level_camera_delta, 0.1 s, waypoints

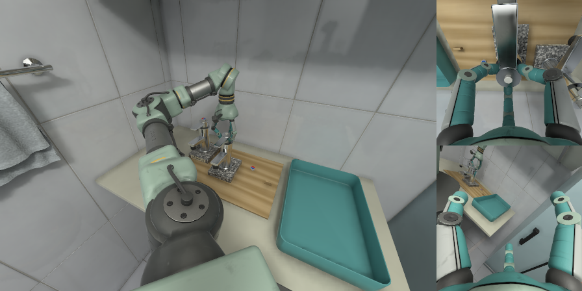R 362 172 -281, 3 7 100, 100 -7 -3, 142, tips 0 -82 147, 71 41 147, -71 41 147. L 37 371 591, 3 100 -3, -100 3 -2, 35, tips 0 23 145, 21 -14 145, -22 -16 145. Base. Head 72 35. Camera 577, 0 58 81, 100 0 0

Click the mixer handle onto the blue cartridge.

R500500501500500500500 L500499499499500499491t500500500i499501500m501501500 B500500500 E499500
